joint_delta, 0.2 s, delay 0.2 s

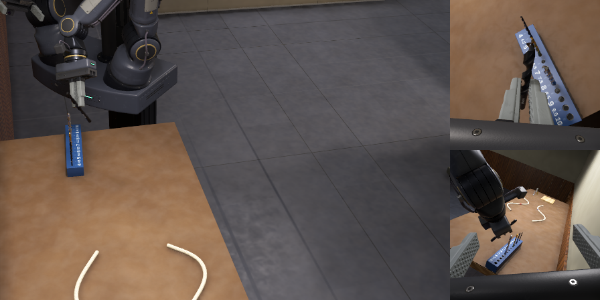R joints -14 -17 -11 141 85 50 29, 319 -51 310, 44 89 -7, 83 -38 40, 110. L joints -39 13 -16 130 103 -53 83, 421 225 142, 53 43 -73, 24 -90 -36, 9. Torso joints 488. Camera 1645 1285 1158, -73 -34 -59, -47 88 7

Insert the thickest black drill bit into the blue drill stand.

L430534534583369468865491
